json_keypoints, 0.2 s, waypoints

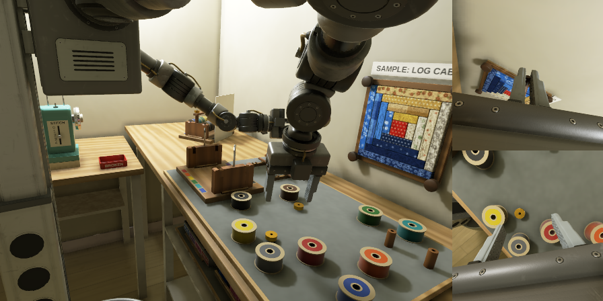R 374 -387 937, 14 23 -96, 87 -49 1, 76. L 776 -30 982, 86 -50 0, 17 29 94, 8. Base. Camera -32 -771 1206, 51 80 -31, 85 -52 4
{"right": {"points": [356.7, -414.6, 1052.9, 332.0, -363.1, 937.0, 415.5, -410.4, 937.9]}, "left": {"points": [672.1, 30.3, 982.0, 778.3, -25.8, 995.5, 773.5, -34.1, 968.7]}, "base": [0.0, 0.0, 0.000]}

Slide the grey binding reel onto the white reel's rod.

{"right": {"points": [320.3, -422.1, 1025.8, 285.8, -386.4, 906.3, 369.9, -433.8, 906.9]}, "left": {"points": [672.4, 30.5, 981.9, 777.9, -26.7, 991.4, 774.5, -32.7, 972.6]}}
